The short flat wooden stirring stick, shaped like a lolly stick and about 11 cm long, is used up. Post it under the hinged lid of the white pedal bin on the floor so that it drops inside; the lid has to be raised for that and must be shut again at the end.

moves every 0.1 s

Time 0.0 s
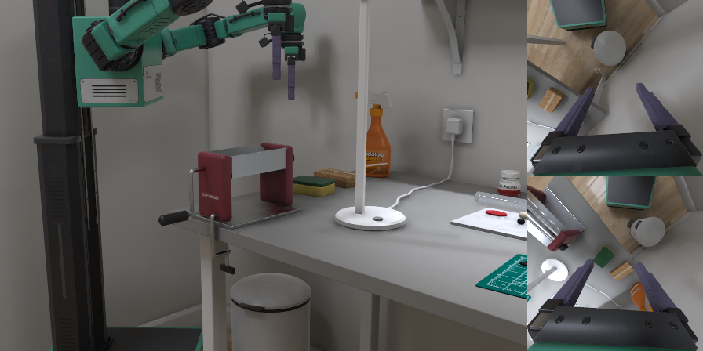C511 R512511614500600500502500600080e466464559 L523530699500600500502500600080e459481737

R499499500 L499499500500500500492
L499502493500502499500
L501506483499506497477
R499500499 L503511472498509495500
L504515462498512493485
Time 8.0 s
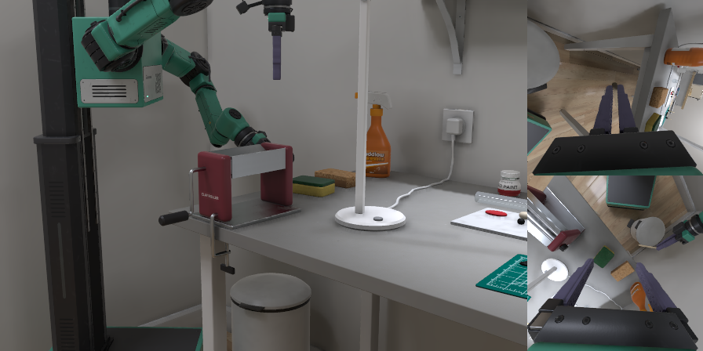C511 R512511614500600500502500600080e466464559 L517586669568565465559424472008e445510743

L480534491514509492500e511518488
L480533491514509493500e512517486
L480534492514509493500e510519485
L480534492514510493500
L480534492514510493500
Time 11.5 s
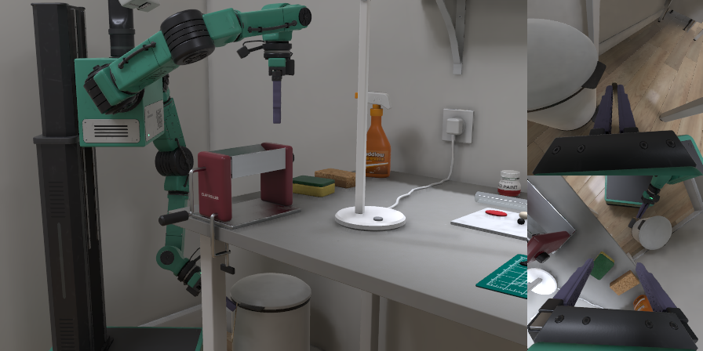C511 R512538614500600500502500600080e466488559 L482676653580556478491475404008e435576697

R499519500e500521500 L500519500e501520500
R499519500e500520500 L500519501e500520500
R499517500e500519501 L500517500e501519503
R499512500e500517502 L499512500e504517508
R499505501e500510502 L500506500e503510506
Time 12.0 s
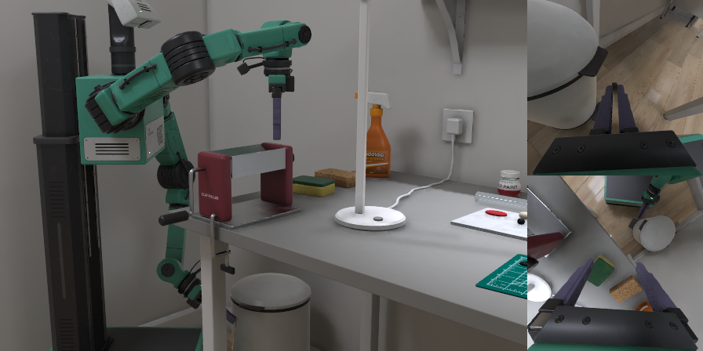C511 R512546614500600500502500600080e466498559 L482684653580556478491475404008e436586699

L500501500
hold
hold
hold
L503500504
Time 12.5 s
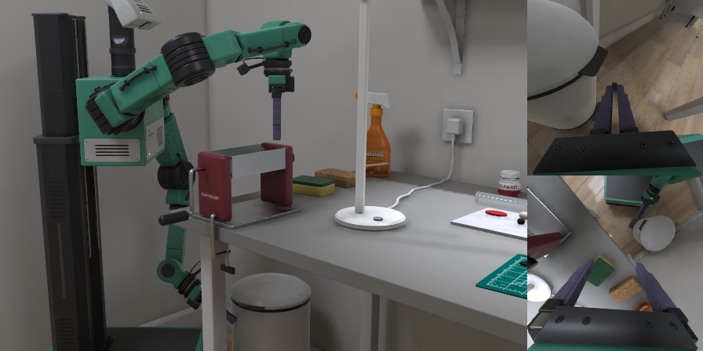C511 R512546614500600500502500600080e466499559 L482684653580556478491475404008e436587699

L506500509
L510500514500501500500
L512500515
L511500513
L508499508
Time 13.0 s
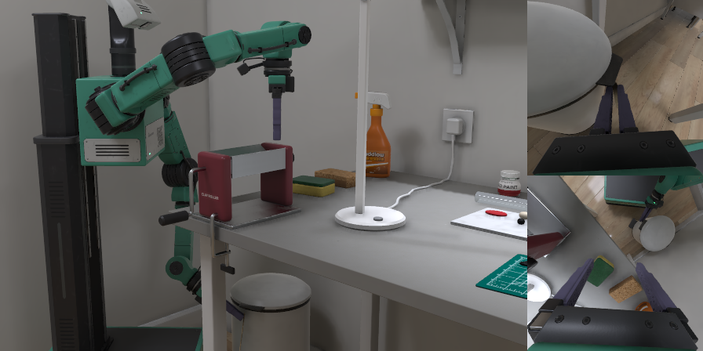C511 R512546614500600500502500600080e466499559 L487685659580556477490474404008e438585703

L504494504
L501487502499499500500
L500479501
L501472501499498500500
L502465503499498501500
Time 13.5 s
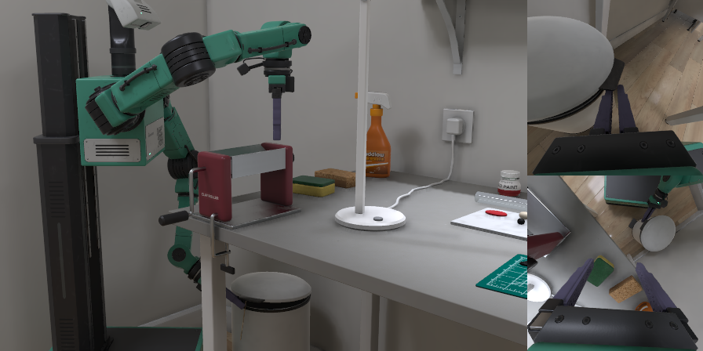C511 R512546614500600500502500600080e466499559 L488675661579557478493473404008e441581712

L504460506498498501500e508479532
L506456511498497501500e507475533
L508454515499497501500e504473533
L510455518499497500500
L511456521498497500500
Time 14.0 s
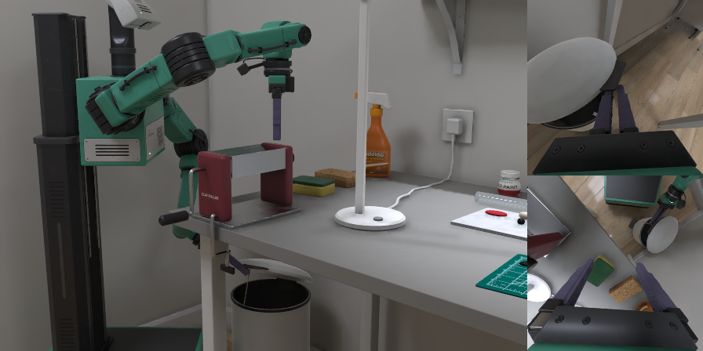C511 R512546614500600500502500600080e466499559 L491651668578560481499471404008e443567730

L513458524498496501500
L514459526498496501500
L514462528498497501500
L515464531499497501500
L517467533499497501500
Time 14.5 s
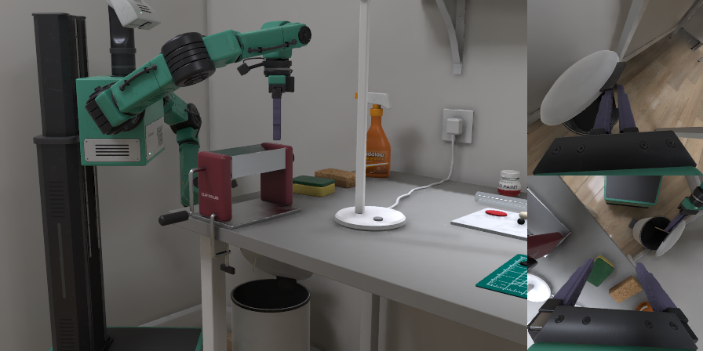C511 R512546614500600500502500600080e466499559 L499630684577562484506468406008e436549745

L517470535499497502500
L518473537498496502500
L519477539498496501500
L518482538499497501500
L517487535499497501500
